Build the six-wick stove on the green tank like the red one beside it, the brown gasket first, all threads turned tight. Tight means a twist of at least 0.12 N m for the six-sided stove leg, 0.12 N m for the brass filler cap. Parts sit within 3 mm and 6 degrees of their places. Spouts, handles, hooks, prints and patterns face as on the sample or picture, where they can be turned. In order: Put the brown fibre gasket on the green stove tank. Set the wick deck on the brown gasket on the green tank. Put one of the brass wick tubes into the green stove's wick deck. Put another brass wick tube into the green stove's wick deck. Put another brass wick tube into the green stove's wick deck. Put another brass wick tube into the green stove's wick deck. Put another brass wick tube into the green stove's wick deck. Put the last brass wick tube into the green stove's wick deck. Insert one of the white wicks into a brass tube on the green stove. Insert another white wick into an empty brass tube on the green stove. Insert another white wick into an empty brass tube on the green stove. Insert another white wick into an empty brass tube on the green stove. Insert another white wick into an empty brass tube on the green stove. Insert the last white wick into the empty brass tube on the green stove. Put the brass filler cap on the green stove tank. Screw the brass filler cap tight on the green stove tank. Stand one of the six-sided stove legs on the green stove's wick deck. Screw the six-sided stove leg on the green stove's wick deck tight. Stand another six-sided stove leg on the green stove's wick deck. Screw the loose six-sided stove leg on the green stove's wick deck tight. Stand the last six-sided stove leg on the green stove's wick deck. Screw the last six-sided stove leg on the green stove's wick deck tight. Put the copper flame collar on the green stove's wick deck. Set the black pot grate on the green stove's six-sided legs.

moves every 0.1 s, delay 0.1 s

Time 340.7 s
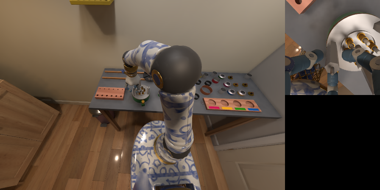C556 R484638350502600500592499539033t500476647i522513646m479513647e516537286

R501499500499444500500
R500500500500444500500
R500500500500443501500
R500500500499443500500
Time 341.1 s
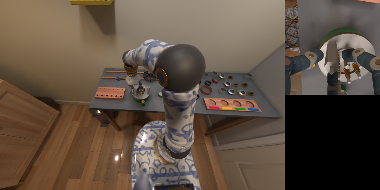C556 R484638350501600500534500594033t500476647i522513646m479513647e518537287

R500500500499444500500
R500500500500444500500
R500499500500444500500
R500499500500443500500
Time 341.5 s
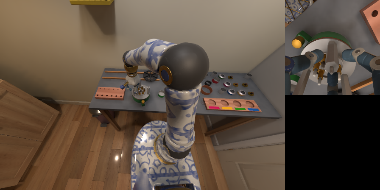C556 R484638350501600500454500589033t500476647i522513646m479513647e520537288

R500500500500443500500
R500500500500443499500
R500500499500443499500
R500500500499444499500
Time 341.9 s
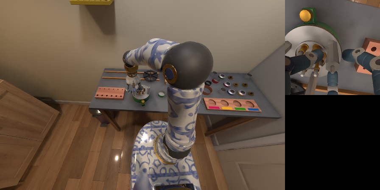C556 R483638350501600500404500526033t500476647i522513646m479513647e522537289

R501500500499443500500
R500500500500444500500
R500500500500448500500t500505500i496497500m504497500
R500500500500454500500i491495500
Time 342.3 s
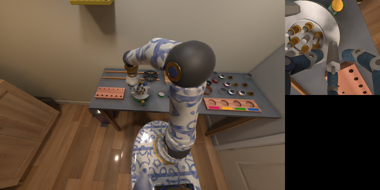C556 R484638350500600500415500447033t500476647i522513646m479513647e524537290

R500500500500466500500t500506500i494497500m504497500
R500500499500480500500t500506500i496498500m505497500
R500500499500490500500i497498500m505497500
R500500500500496500500t500504498i495497498m505497498
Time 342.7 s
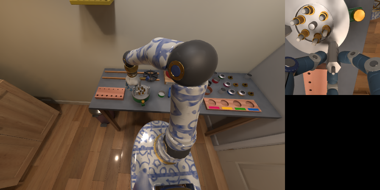C556 R483638350500600500451500413021t500482647i516509647m483510647e525537291

R500499500500500500500t500510495i486492493m513493493
R500500500500505500500
R500499500500514500500m510494494
R500499500500526500500m510494494
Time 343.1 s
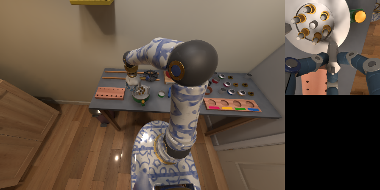C556 R484638350500600500452500412014t500485646i514508646m487508646e525537291

R500499500500540500500
R500499500501551500500t500509496i487492493m511494494
R500499501501557501500t500510495i485491492m512493493
R500499500500559501500t500512494i483490490m514492492
